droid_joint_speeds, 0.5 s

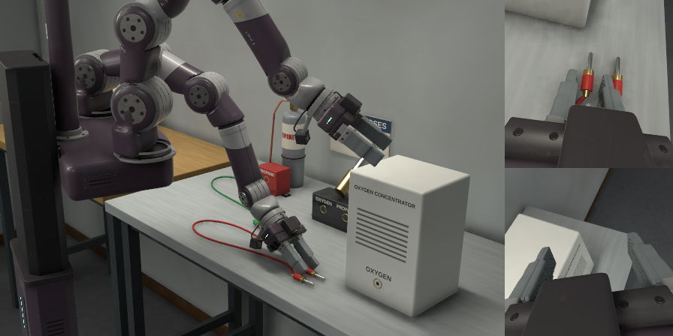R joints 39 4 28 114 13 -22 -8, 424 -513 368, 58 -58 -57, -71 -70 -1, 94. L joints -46 76 26 58 -36 -36 14, 408 -289 20, 24 -76 -60, -95 -31 0, 30. Torso joints 866. Base. Camera -328 -1491 742, 42 85 -32, 90 -44 0

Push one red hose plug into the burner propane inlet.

[0.00, 0.00, 0.00, 0.00, 0.00, 0.00, 0.00, 0.00, 0.00, -0.04, 0.01, 0.03, 0.00, 0.00, 0.00, 1.00, 0.000, 0.000, 0.000, 0.000]
